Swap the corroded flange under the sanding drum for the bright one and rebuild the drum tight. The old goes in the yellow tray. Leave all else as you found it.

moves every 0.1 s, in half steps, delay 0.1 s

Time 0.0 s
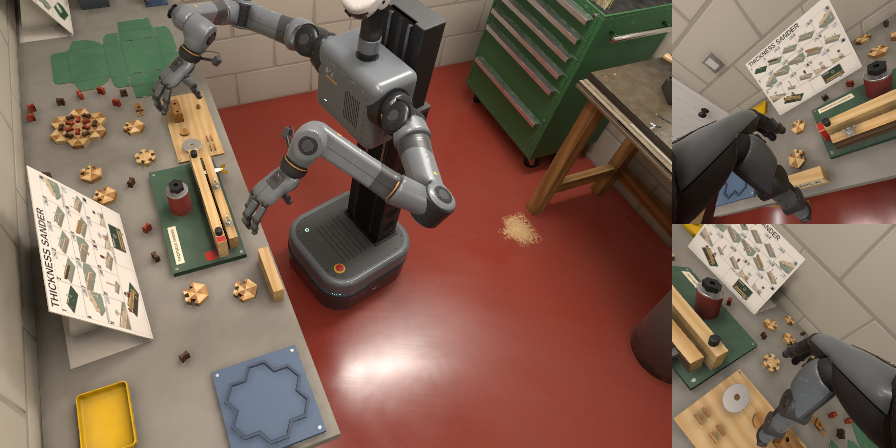C553 R405765554500600500420500441096t517487622i529606624m506607625r482607621e440747651 L479753445500600500580500560096t517513622i529394624m506393625r482393621e579746450

hold
B505500500
B518500500
B533500500
B541500500
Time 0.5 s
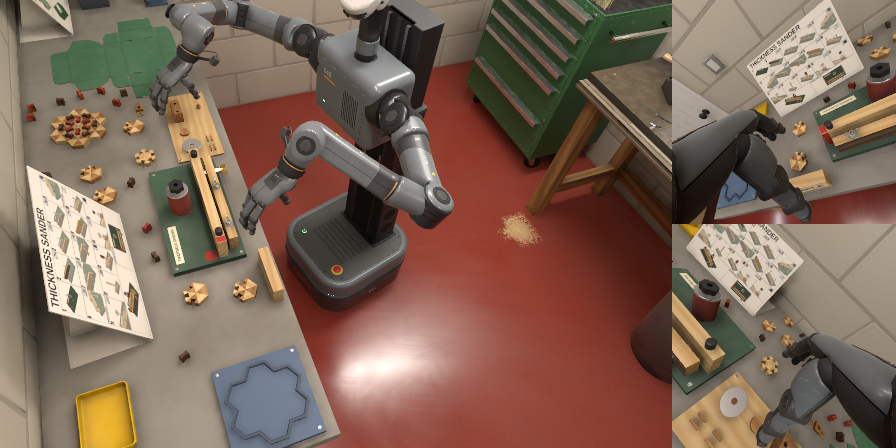C553 R400764550500600500420500441096t517487622i529606624m506607625r482607621e435747646 L474752442500600499580501560096t517513622i529394624m506393625r482393621e574746446

B538500500
B525500500
hold
hold
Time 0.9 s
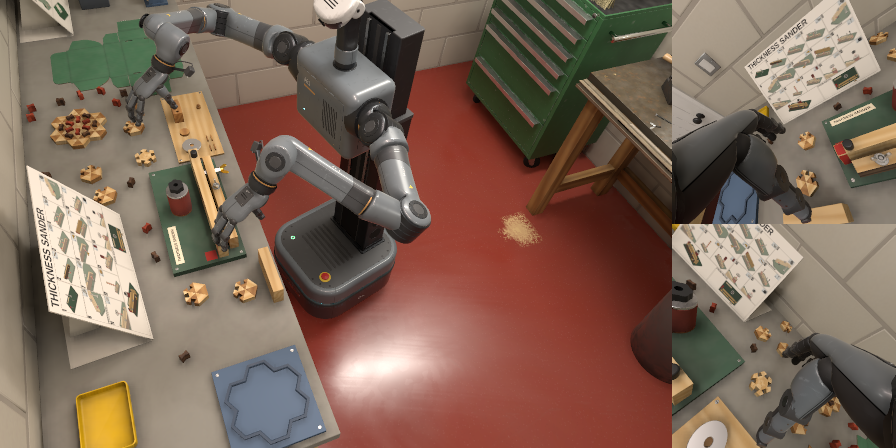C553 R388766542501600501420501441096t517487622i529606623m506607625r482607621e425747639 L462754433501600500580499560096t517513622i529394623m506393625r482393621e564746439

hold
hold
hold
hold
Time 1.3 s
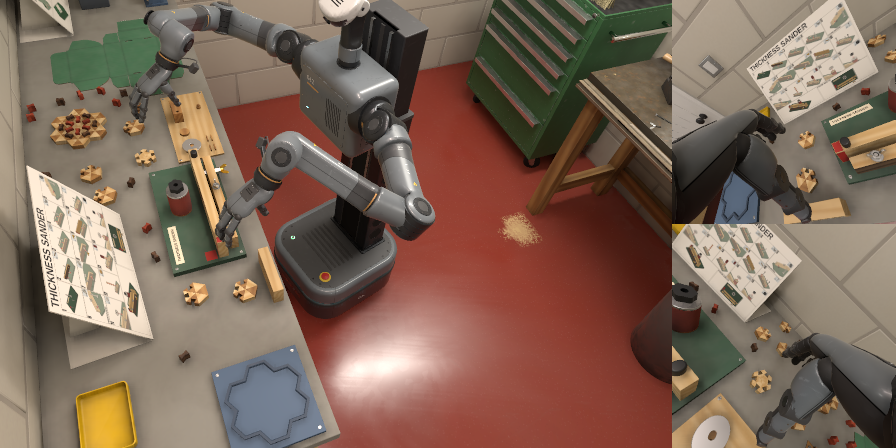C553 R390765543500600500420501441096t517487622i529606623m506607625r482607621e426747640 L464753434500600500580500560096t517513622i529394623m506393625r482393621e565746440

hold
hold
hold
hold
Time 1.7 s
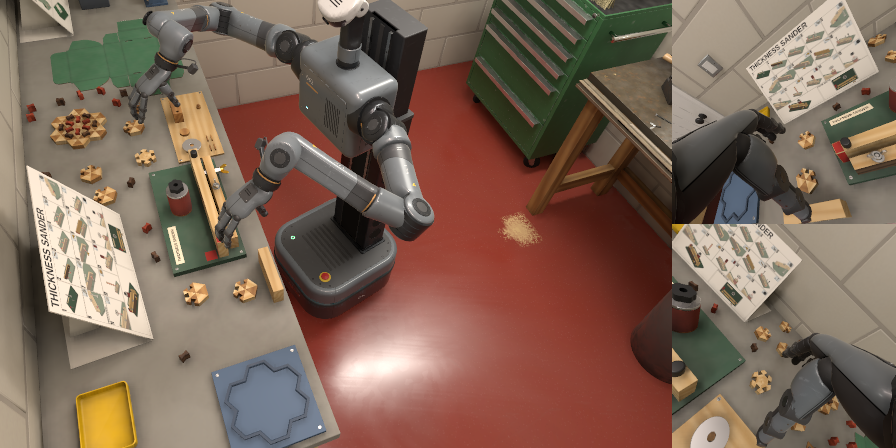C553 R390765543500600500420500441096t517487622i529606623m506607625r482607621e426747640 L464753435500600500580500560096t517513622i529394623m506393625r482393621e565746440

R499500497
R504498493495500497500
R512494479486502492500e498504496
R522488462479504485500e495498493
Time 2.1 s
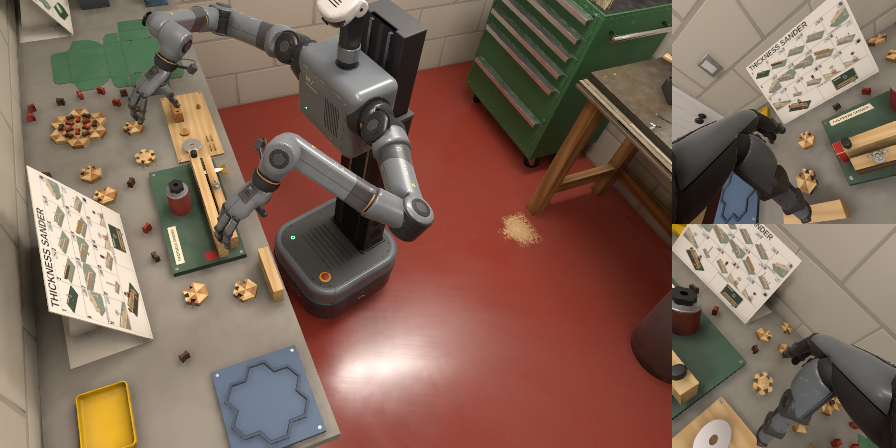C553 R391764541503600495419500441096t517487622i529606623m506607625r482607621e425748639 L464753435500600500580500560096t517513622i529394623m506393625r482393621e565746440

R530480444469506478500e492500486
R542472427459508467500e490506485
R553460417449510457500e489510480
R558442409443512446500e486510476
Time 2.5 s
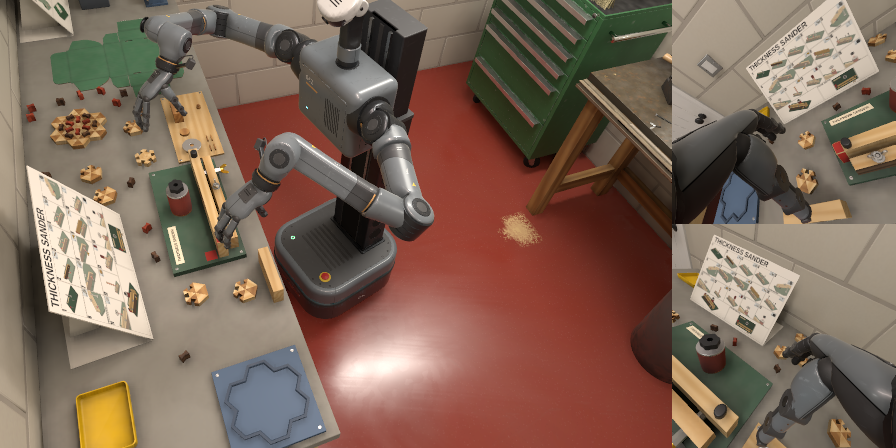C553 R401758525526591467416504446096t517487622i529606623m506607625r482607621e423749636 L464753435500600500580500560096t517513622i529394623m506393625r482393621e565746440

R561424406441514434500e485506470
R563404407440516419500e484504468
R558388411440518408500e483502465
R551376421443518395500e484506460
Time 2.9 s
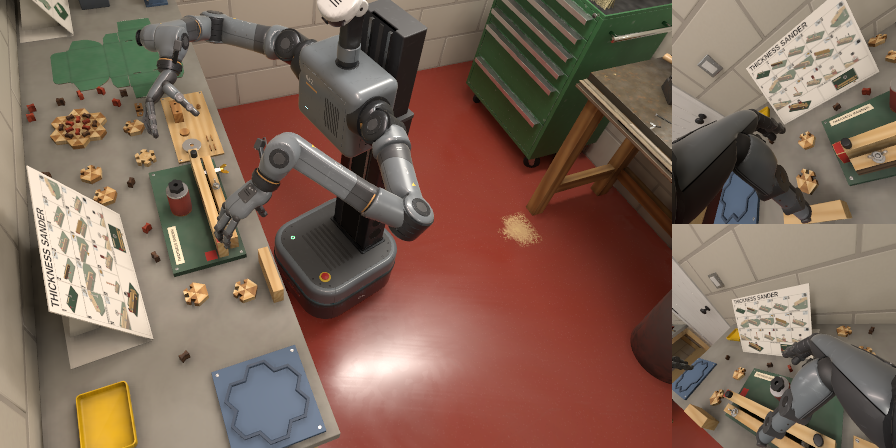C553 R416737504559543432420530449096t517487622i529606623m506607625r482607621e420749628 L464753435500600500580500560096t517513622i529394623m506393625r482393621e565746440

R534368429449516385500e483502458
R514366439454512376500e484498456
R493374448460510370500e485498454
R476386454467508365500e487492455
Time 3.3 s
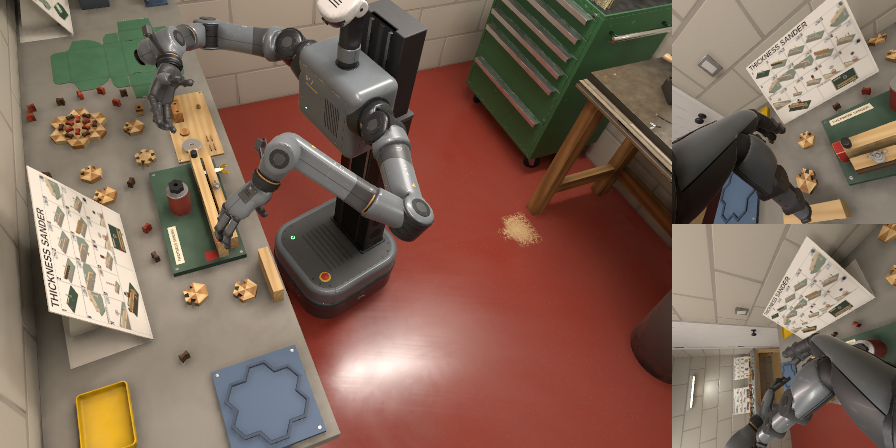C553 R420705490553462424462569439096t517487622i529606623m506607625r482607621e416749618 L464753434500600500580500560096t517513622i529394623m506393625r482393621e565746440

R459406455474504365500e488490454
R449426457478500367500e490494450
R443452455483498370500e491492451
R443474455488498377500e495488458
